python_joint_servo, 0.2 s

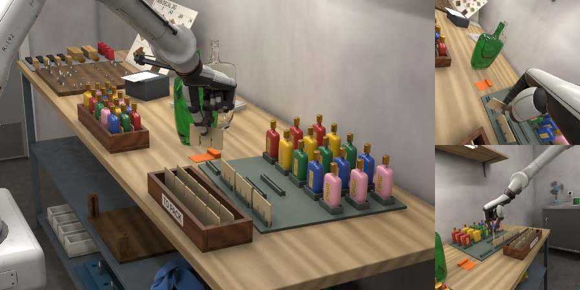R joints -28 37 90 6 12 -14, 714 380 148, 9 5 -99, 85 51 10, 0, tips 21 57 176, 24 76 178, 9 64 89, -15 60 80, -31 59 73. Torso joints 538. Base. Camera -34 -1171 742, 42 84 -35, 89 -45 0
arm.servo_j([-0.491, 0.640, 1.570, 0.099, 0.209, -0.242])
arm.gripper.move(0.000)
arm.move_thumb(0.021, 0.057, 0.176)
arm.move_index(0.024, 0.076, 0.178)
arm.move_middle(0.009, 0.064, 0.089)
arm.move_ring(-0.015, 0.060, 0.080)
arm.move_little(-0.031, 0.059, 0.073)
torso.move(0.538)
base.move(0.000, 0.000, 0.000)

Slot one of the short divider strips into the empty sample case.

arm.servo_j([-0.468, 0.625, 1.595, 0.436, 0.235, -0.660])
arm.move_thumb(0.023, 0.067, 0.173)
arm.move_index(0.025, 0.067, 0.175)
arm.move_little(-0.030, 0.059, 0.073)
